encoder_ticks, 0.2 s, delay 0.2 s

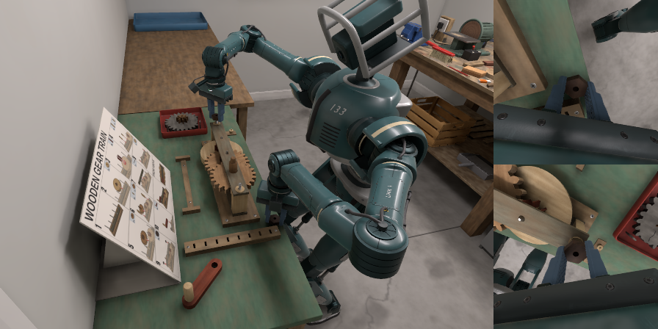R joints 114 53 -100 111 -73 94 -163, 411 -222 140, -1 0 -100, 65 -76 -1, 29. L joints 96 53 -101 135 -92 83 -38, 313 172 15, 0 0 -100, -86 51 0, 29. Torso joints 310. Base. Camera 569 712 694, -22 -74 -63, -97 25 4
3343,2652,912,3316,1219,3115,199,29,3135,2649,899,3586,997,2993,1612,29,310,0,0,2048

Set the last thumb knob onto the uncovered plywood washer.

3343,2652,912,3316,1219,3115,199,18,3227,2629,948,3549,1125,3040,1886,19,310,0,0,2048
